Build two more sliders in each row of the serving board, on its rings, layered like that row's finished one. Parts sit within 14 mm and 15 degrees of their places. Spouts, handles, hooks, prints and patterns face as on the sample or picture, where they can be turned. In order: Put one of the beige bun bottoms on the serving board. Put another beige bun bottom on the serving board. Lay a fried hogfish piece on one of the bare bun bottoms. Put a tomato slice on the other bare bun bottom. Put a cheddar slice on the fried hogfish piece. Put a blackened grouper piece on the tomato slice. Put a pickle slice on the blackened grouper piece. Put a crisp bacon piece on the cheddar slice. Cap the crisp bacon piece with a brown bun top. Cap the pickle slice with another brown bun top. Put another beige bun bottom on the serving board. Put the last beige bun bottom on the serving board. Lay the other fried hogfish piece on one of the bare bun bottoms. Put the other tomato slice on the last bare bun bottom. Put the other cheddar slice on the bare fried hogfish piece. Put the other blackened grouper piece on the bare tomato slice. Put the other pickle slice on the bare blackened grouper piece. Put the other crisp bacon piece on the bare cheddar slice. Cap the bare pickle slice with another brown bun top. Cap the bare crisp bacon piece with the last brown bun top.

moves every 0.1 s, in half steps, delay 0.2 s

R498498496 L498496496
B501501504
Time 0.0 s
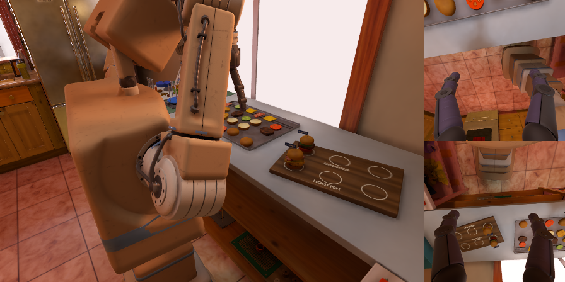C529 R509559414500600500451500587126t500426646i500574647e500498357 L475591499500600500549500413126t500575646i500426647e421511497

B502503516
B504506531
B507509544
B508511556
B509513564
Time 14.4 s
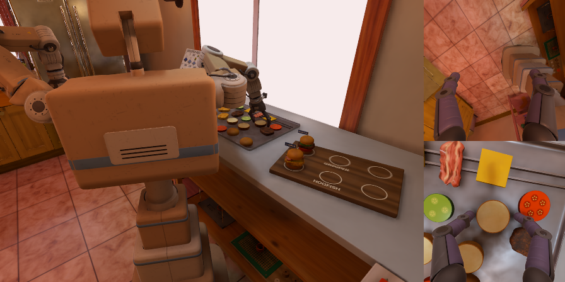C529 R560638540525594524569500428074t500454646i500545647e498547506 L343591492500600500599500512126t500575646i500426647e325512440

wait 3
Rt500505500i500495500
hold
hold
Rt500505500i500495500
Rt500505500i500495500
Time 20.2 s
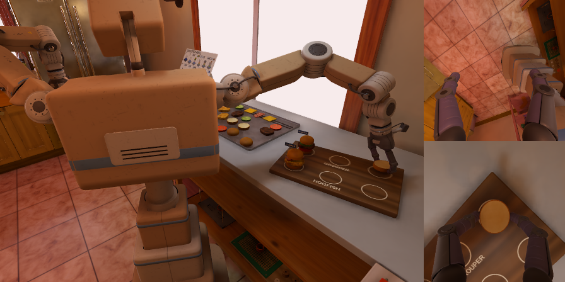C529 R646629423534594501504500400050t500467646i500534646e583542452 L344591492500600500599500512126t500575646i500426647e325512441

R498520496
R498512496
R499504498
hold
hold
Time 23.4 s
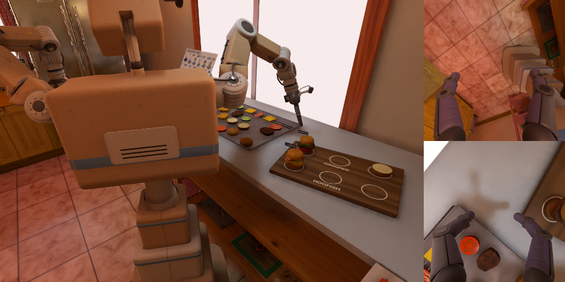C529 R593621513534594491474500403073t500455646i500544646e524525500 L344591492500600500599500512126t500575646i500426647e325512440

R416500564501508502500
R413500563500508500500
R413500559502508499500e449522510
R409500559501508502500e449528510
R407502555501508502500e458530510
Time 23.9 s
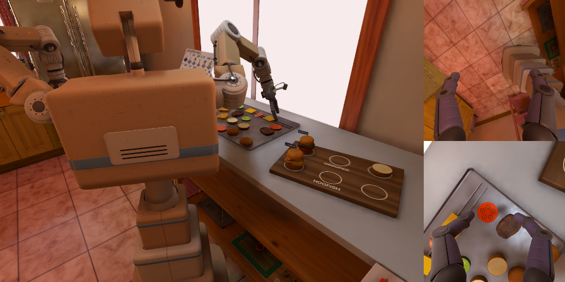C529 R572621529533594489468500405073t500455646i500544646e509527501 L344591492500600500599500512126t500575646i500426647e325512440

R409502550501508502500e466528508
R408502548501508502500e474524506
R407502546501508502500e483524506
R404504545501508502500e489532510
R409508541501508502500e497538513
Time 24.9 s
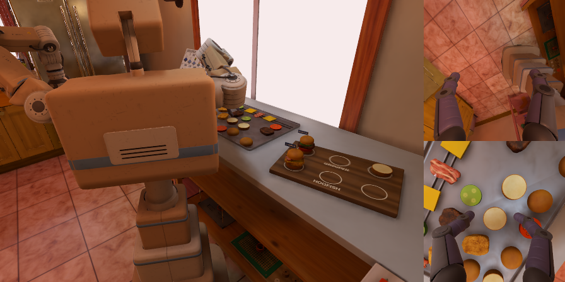C529 R524627553531594485455500411073t500455646i500544646e499543506 L343591492500600500599500512126t500575646i500426647e325512440

hold
hold
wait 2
R504500496
hold
hold
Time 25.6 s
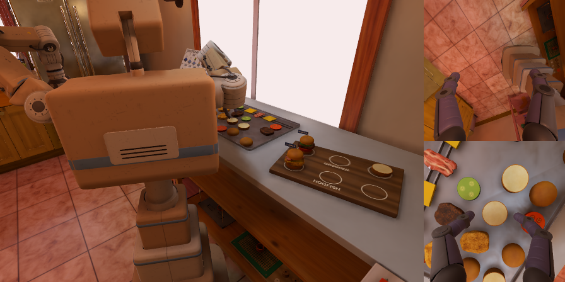C529 R524628554530594485455500411073t500455646i500544646e499543506 L343591492500600500599500512126t500575646i500426647e325512440

R503498496
hold
R503500496
R500514496
R499530494
R500538496e506536508
R501534497e511538508
R502528495500500500500
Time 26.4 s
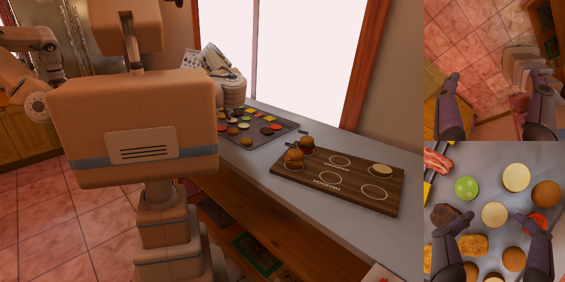C529 R524633553530594485455500411073t500455646i500544646e499548507 L343591492500600500599500512126t500575646i500426647e325512440

R502516495
R500508496
R501500497
hold
hold
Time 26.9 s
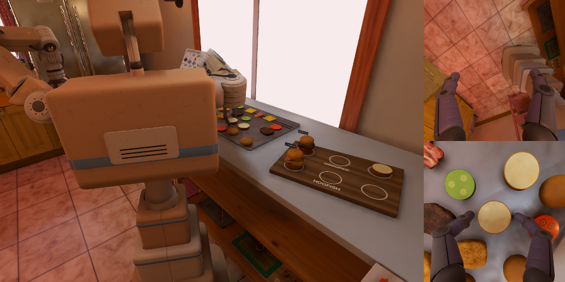C529 R523638553531594485455500411073t500455646i500544646e499551507 L343591492500600500599500512126t500575646i500426647e325512440

R503498496t500505500i500495500
hold
Rt500505500i500495500
Rt500505500i500495500
Rt500505500i500495500
Rt500505500i500495500
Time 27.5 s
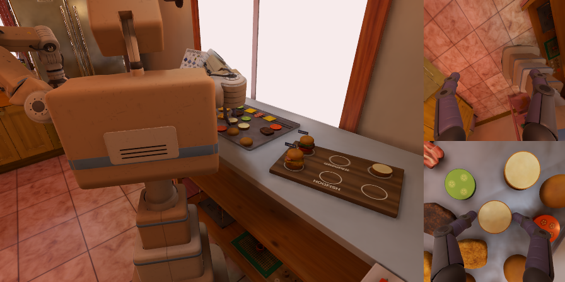C529 R524638553530594485455500411062t500460646i500539646e500551507 L343591492500600500599500512126t500575646i500426647e325512440

Rt500500501i500499500
Rt500503500i500495500
R502496495
R502484495t500504499i500494499
R503468496t500504499
R508446494
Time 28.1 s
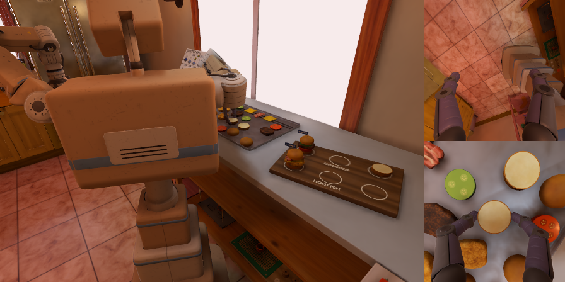C529 R524638553530594485455500411057t500463646i500537647e499550507 L343591492500600500599500512126t500575646i500426647e325512440

R519430488
R546436475
R577454462
R593472454
R598482449497498499500
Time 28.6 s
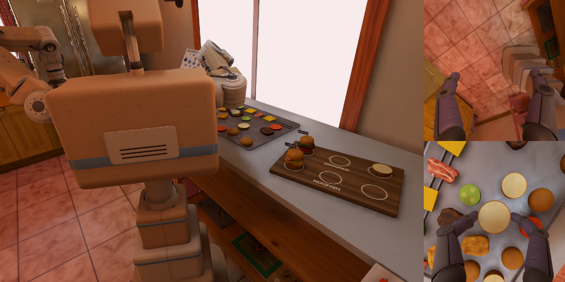C529 R531624550530594485455501411055t500464646i500536646e498540505 L343591492500600500599500512126t500575646i500426647e325511440

R598484445499498498500
R598486440
R593486440
R591484437
R590484433
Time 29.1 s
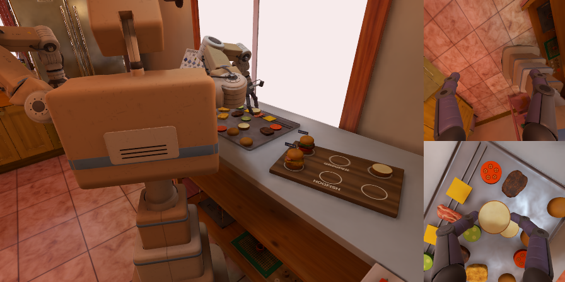C529 R559619535530594485456500410055t500464646i500535646e501538505 L343591492500600500599500512126t500575646i500426647e325512440

R588486430499498498500
R585486429
R583484423
R577484422e547492499
R574484419500500500500
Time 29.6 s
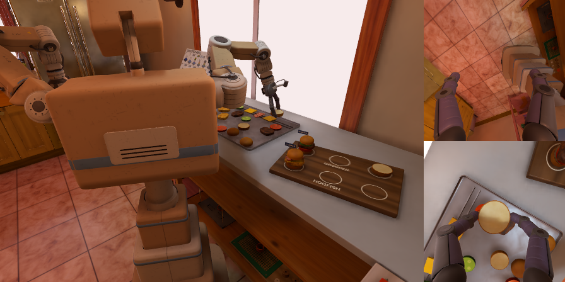C529 R580616518531594485456500410054t500464646i500535646e511538506 L344591492500600500599500512126t500575646i500426647e325512440

R572484415
R567484415500498500500
R564484408
R559484406
R555486404
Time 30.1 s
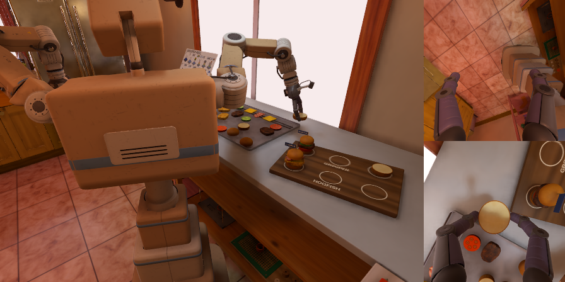C529 R600612496531594486457500410054t500465646i500535646e527536504 L344591492500600500599500512126t500575646i500426647e325512440

R550488404
R548492398499498498500
R543496398
R537504399t500504500i500496500
R533512396
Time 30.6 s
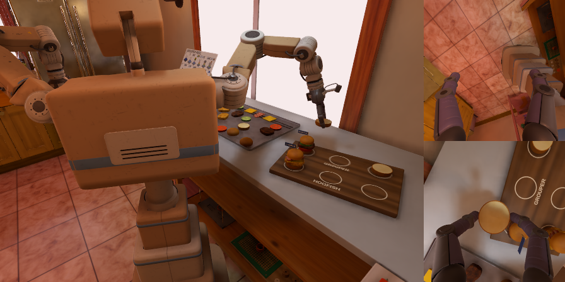C529 R614610470531594486458500409054t500465646i500535646e545534497 L344591492500600500599500512126t500575646i500426647e325512440

R528518395e567504456
R525520394i500494500
R520522392500498500500
R517522391
R513522391
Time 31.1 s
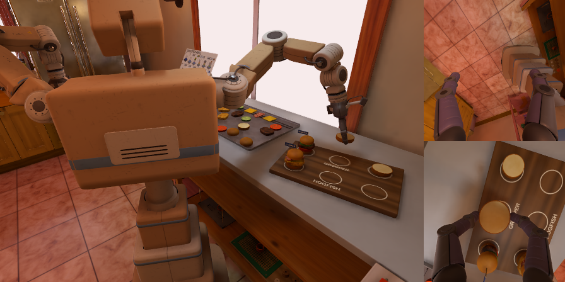C529 R624615439531594486459500409052t500466646i500535647e565536484 L344591492500600500599500512126t500575646i500426647e325511441

R510520394
R507520392
R504520395
R499526404
R499530420499498498500
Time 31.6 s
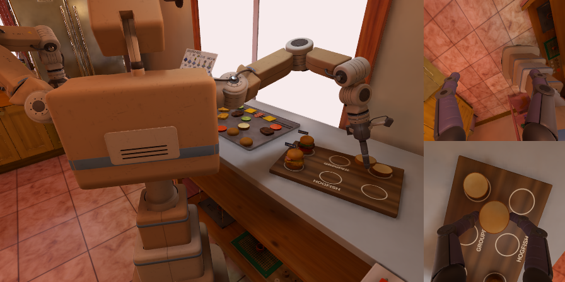C529 R626621413531594486459500409052t500466646i500534647e580543464 L344591492500600500599500512126t500575646i500426647e325511441

R498530445
R498528470
R498516487
hold
hold
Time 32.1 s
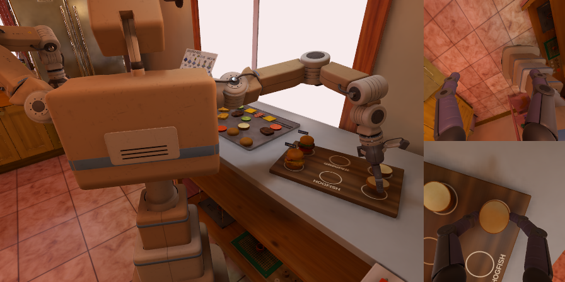C529 R627629398531594486460500408051t500466646i500534647e585550453 L344591492500600500599500512126t500575646i500426647e325511441

hold
hold
Rt500504499i500495499
R495496498
hold
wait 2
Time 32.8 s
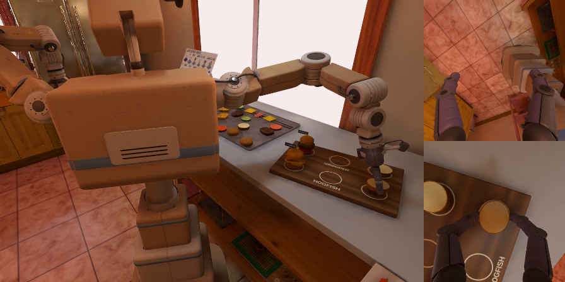C529 R626629397532594486460500408051t500466646i500533647e585549454 L344591492500600500599500512126t500575646i500426647e325511441

R499510498
R499520498
R499520498
R497512499
hold
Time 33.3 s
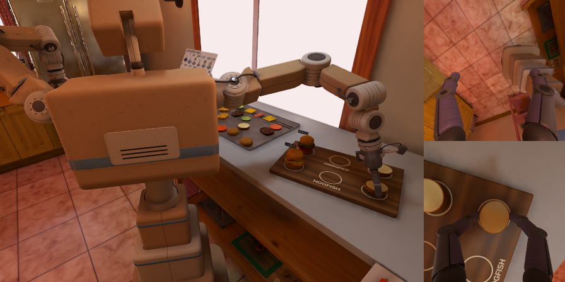C529 R626633398531594486460500408050t500466646i500533647e585550453 L344591492500600500599500512126t500575646i500426647e325511441

R499498498
hold
R498498496
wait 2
Rt500502500i500498500
R499496498t500501500i500500501
R499494498t500498500i500502500
R499492498t500496500i500504500
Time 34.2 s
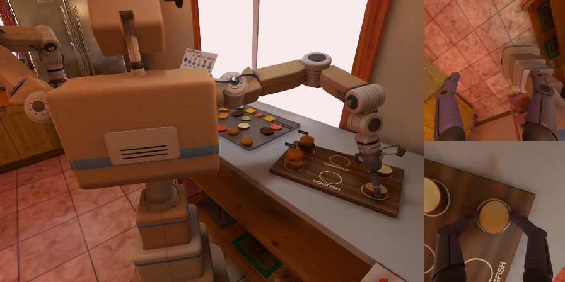C529 R626634398531594486460500408051t500466646i500534647e585550453 L344591492500600500599500512126t500575646i500426647e325511441

R497478499t500489500i500510499
R496462504i500509500
R492444524500496500500t500494500
R488434548501492502500e479456539
R483442573502486504500e468444554
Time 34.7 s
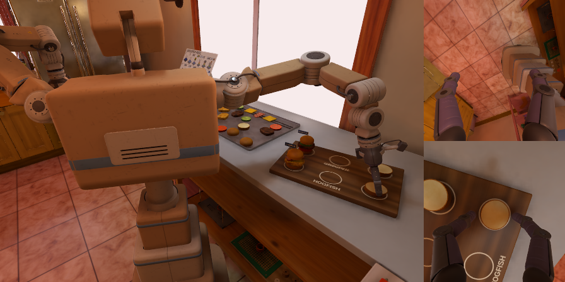C529 R625624401532594487462500408071t500456646i500543647e584548456 L344591492500600500599500512126t500575646i500426647e325511441

R479458588501484502500
R476464597501482502500
R474466596502482504500
R472468596502482504500e440454559
R471466595502482504500e435454554
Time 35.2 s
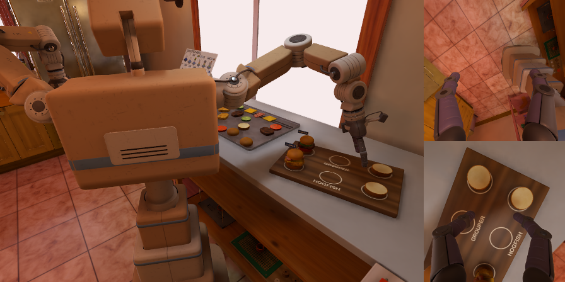C529 R619614427532594492477500403071t500456646i500544647e572536474 L344591492500600500599500512126t500575646i500426647e325511441

R468464594502480504500e434468555
R467466592502480504500
R466466593502482504500
R464466594502482504500
R461472593502480504500
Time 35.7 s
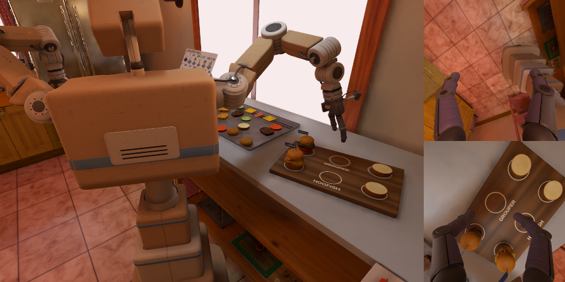C529 R610605454530595498494500400071t500456646i500544647e554527489 L344591492500600500599500512126t500575646i500426647e325511441

R458480592499480503500e420476528
R455490594499480503500e419480525
R453494595502480504500
R450502594502478504500
R450508589501480502500
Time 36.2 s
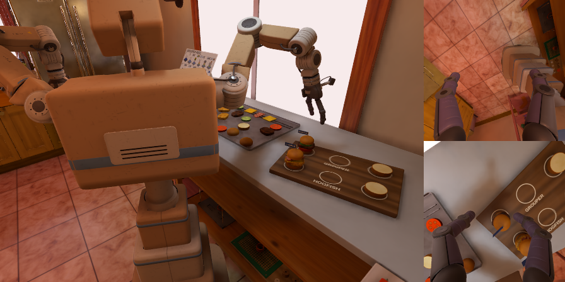C529 R600602477528596503511500401071t500456646i500544647e533524497 L344591492500600500599500512126t500575646i500426647e325512441

R448512588499480503500
R447514587500480504500
R444514586502478504500
R442516587502478504500
R441516583501480502500
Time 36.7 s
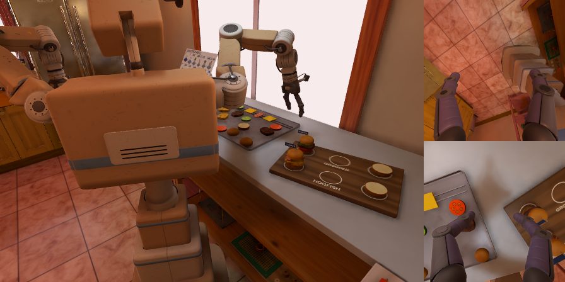C529 R583606505524597508533500406071t500456646i500544647e516529502 L344591492500600500599500512126t500575646i500426647e325512440

R438516582501478502500e450512502
R435514581500478504500
R434514579500480504500
R433516576501480502500
R430516575501478502500
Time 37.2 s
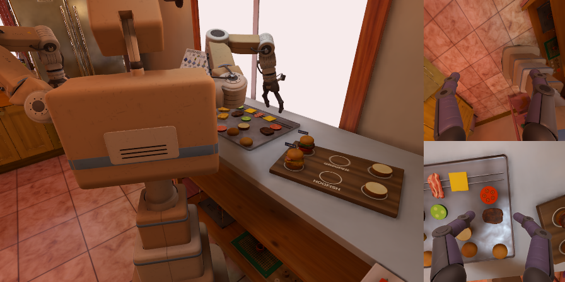C529 R566611528520597511550499414071t500456646i500544647e503533503 L344591492500600500599500512126t500575646i500426647e325511440

R427514574501478502500
R426516572499478503500
R423516569499478503500
R420516569500478504500
R423514565502480504500
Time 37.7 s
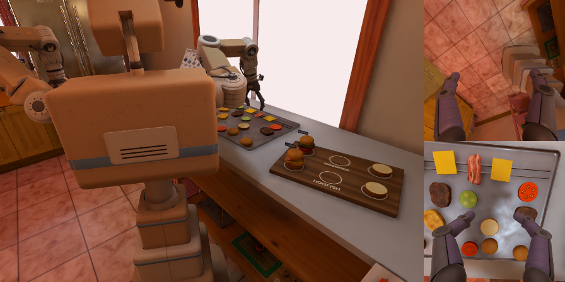C529 R547616546517598513565499424071t500456646i500544647e495538503 L343591492500600500599500512126t500575646i500426647e325511440

R420516564501480502500
R419516562499480503500
R418516561499478503500
R422518554499480503500
R430522548501484502500
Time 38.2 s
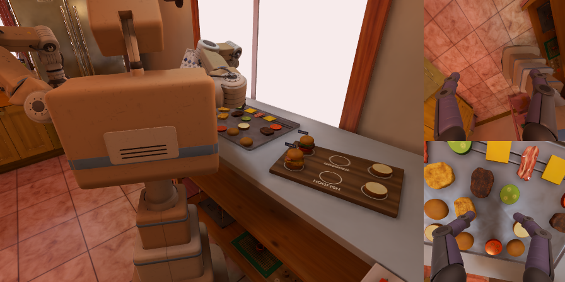C529 R522622566512598514580499440071t500456646i500544647e496542505 L343591492500600500599500512126t500575646i500426647e325511440

R450526534501488502500
R471526519501492502500
R487516506
hold
hold
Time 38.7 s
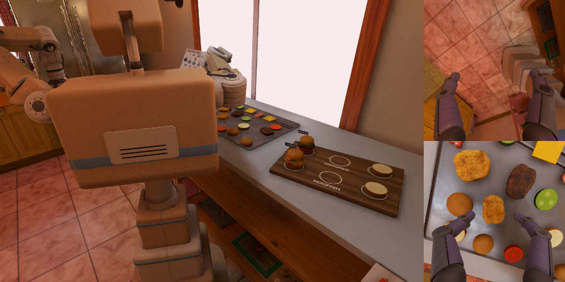C529 R512627573510598514584499446071t500456646i500544647e502549508 L343591492500600500599500512126t500575646i500426647e325511440

hold
hold
R504500494
R505500493
R505500491
hold
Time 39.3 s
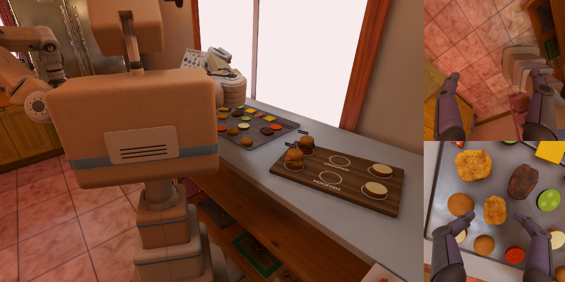C529 R512628573510598515584499446071t500456646i500544647e502549508 L343591492500600500599500512126t500575646i500426647e325511440

R502498495
hold
Rt500502500i500498500
R504510494501494502500t500504500i500495500
R503526492501486502500t500501500i500499500
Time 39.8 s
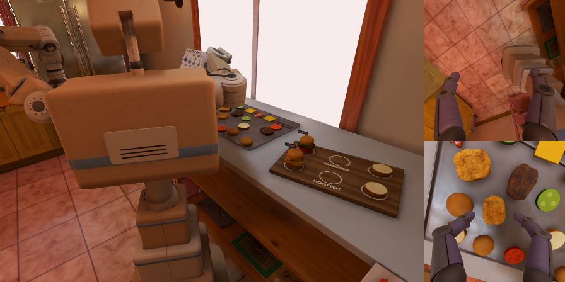C529 R512628573510598515584500446071t500456646i500544647e502549508 L343591492500600500599500512126t500575646i500426647e325511440

R503536492500488500500t500501500i500499500
R504536494
R503530496
R502520495
R502510495
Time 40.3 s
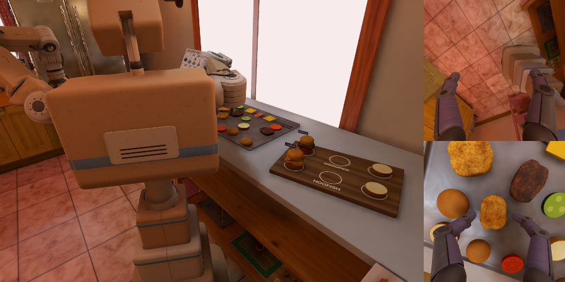C529 R512636572508599515588500453067t500458646i500541647e501555508 L343591492500600500599500512126t500575646i500426647e325511440

hold
hold
Rt500502500i500498500
Rt500505500i500495500
hold
Rt500505500i500495500
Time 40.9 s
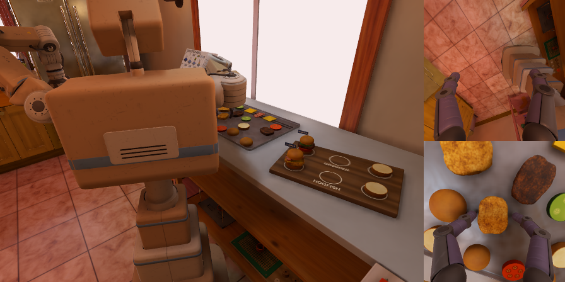C529 R512638572508598515588500452061t500461646i500539647e501555508 L343591492500600500599500512126t500575646i500426647e325511440

Rt500505500i500495500
Rt500505500i500495500
Rt500505500i500495500
Rt500501500i500497500
Rt500504499i500492498
R502488495
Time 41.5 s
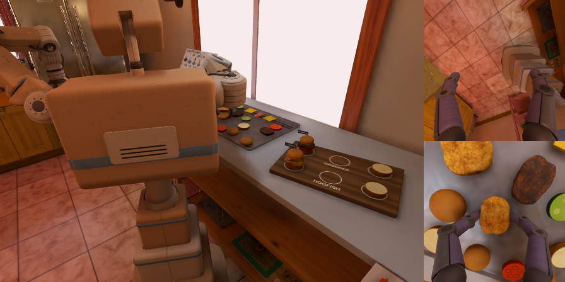C529 R512638572508598515588500452052t500466646i500535647e501555508 L343591492500600500599500512126t500575646i500426647e325511440

R502474495t500506499i500491498
R505450493i500493499
R510430488500502500500
R529430468500510500500
R556444446500518500500
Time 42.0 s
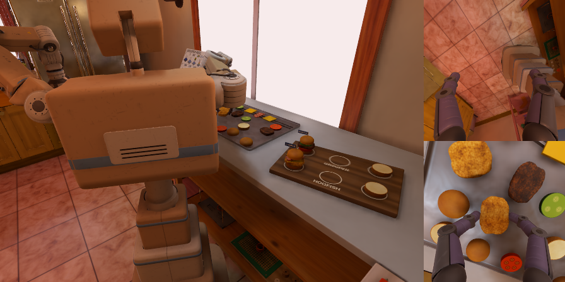C529 R514627571509598515587500451049t500467646i500533646e500549507 L343591492500600500599500512126t500575646i500426647e325511440

R574456432500524500500e474458484
R582470426498526501500e488460486
R583478421498526501500e497470490
R583480419497526499500e505470491
R579480421497526499500e512468492
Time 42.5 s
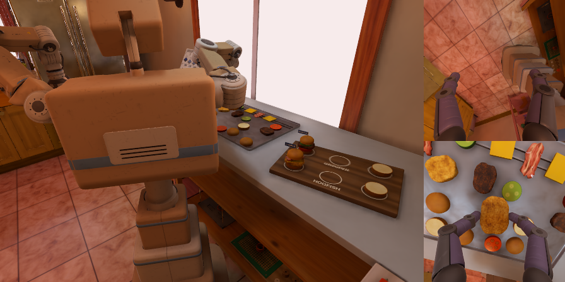C529 R534618553511598514574501433049t500467646i500533646e493538503 L343591492500600500599500512126t500575646i500426647e325512440

R579480416497528499500
R576480415497528499500
R576480415499526498500
R575480416499526498500
R574480414497528499500
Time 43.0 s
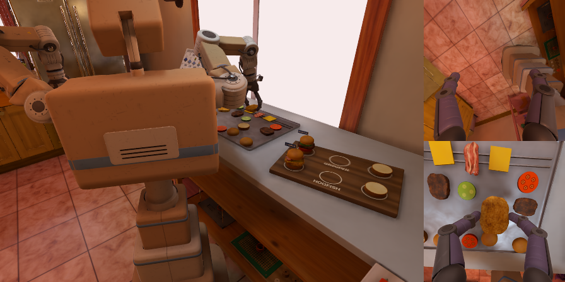C529 R554613531514598511555501417049t500467646i500533646e496532501 L343591492500600500599500512126t500575646i500426647e325512440

R571478414498528501500
R568478413498526501500e547478497
R566480412497526499500e548476494
R565480410497526499500
R564478408499526498500
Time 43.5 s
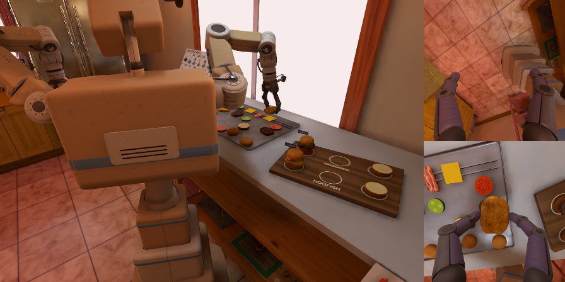C529 R573607508516599506533500405049t500467646i500533646e508526501 L344591492500600500599500512126t500575646i500426647e325512440

R560480410500526500500
R559480408498526501500
R559482406497526499500
R556488405499526498500
R554492402500528500500
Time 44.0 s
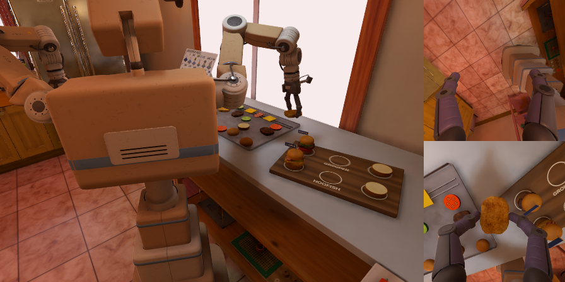C529 R589603483517599502509500400049t500467646i500533646e526521497 L344591492500600500599500512126t500575646i500426647e325512440

R554496402500526500500
R552498403499526498500
R550502399499526498500e571496458
R548508403499526498500e569500455
R546518399497526499500e572508451
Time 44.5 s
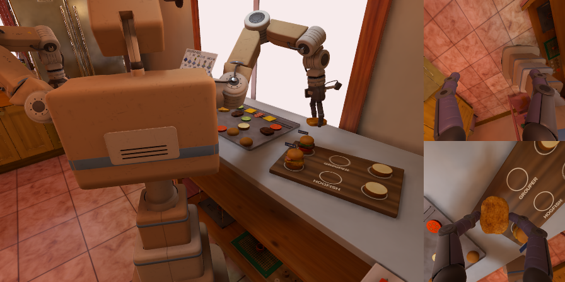C529 R604603456517599498484501401049t500467646i500533646e546518487 L344591492500600500599500512126t500575646i500426647e325512441

R543524403498524501500
R542526399500524500500
R539526403499524498500
R536526402499524498500
R537526399499524498500e561536434
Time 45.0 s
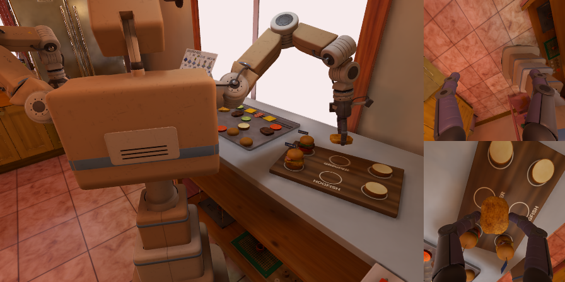C529 R614610432515599494464500407049t500467646i500533646e566522471 L344591492500600500599500512126t500575646i500426647e325512441

R536526397499524498500
R535526395499526498500
R530530407499522498500e542554432
R524534419499518498500e537566444
R516534443499512498500e527562460
